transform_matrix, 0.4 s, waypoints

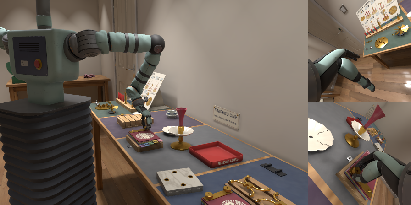R 266 -383 867, 0 0 -100, -44 -90 0, 19, tips 11 23 104, 18 55 105, 3 54 104. L 379 414 1104, 0 0 -100, -100 0 0, 81, tips 13 10 103, 18 -89 104, 3 -90 105. Base. Camera -794 -1026 1289, 85 48 -23, 49 -87 0
right matrix: 0.899 -0.437 0.002 0.266 -0.437 -0.899 0.003 -0.383 0.001 -0.004 -1.000 0.867; gripper: 0.019; thumb: 0.011 0.023 0.104; index: 0.018 0.055 0.105; middle: 0.003 0.054 0.104
left matrix: -0.001 -1.000 -0.001 0.379 -1.000 0.001 0.000 0.414 0.000 0.001 -1.000 1.104; gripper: 0.081; thumb: 0.013 0.010 0.103; index: 0.018 -0.089 0.104; middle: 0.003 -0.090 0.105
base: 0.000 0.000 0.000

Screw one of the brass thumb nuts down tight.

right matrix: 0.345 -0.938 0.005 0.266 -0.938 -0.345 0.004 -0.383 -0.003 -0.006 -1.000 0.867; gripper: 0.003; thumb: 0.015 0.041 0.099; index: 0.017 0.043 0.102; middle: 0.003 0.050 0.103
left matrix: -0.001 -1.000 0.000 0.378 -1.000 0.001 0.001 0.414 -0.001 0.000 -1.000 1.104
